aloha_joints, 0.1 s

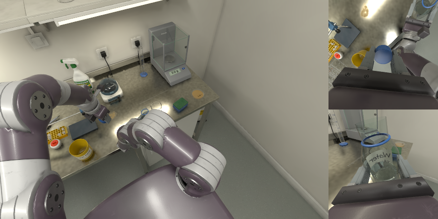R joints -26 72 57 33 90 -82 149, 494 -226 108, 46 -88 -13, -85 -48 22, 70. L joints -22 37 5 99 5 27 142, 493 2 278, 18 -11 -98, -82 -56 -8, 42. Torso joints 943. Camera 6 -37 908, 50 -30 -82, -51 -86 0
[-0.391, 0.644, 0.090, 1.736, 0.083, 0.464, 2.484, 0.45, -0.449, 1.262, 1.000, 0.575, 1.577, -1.434, 2.608, 0.74, 0.943]

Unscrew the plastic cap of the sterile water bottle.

[-0.347, 0.589, 0.104, 1.795, 0.096, 0.454, 2.429, 0.34, -0.407, 1.182, 1.037, 0.650, 1.668, -1.435, 2.535, 0.64, 0.943]
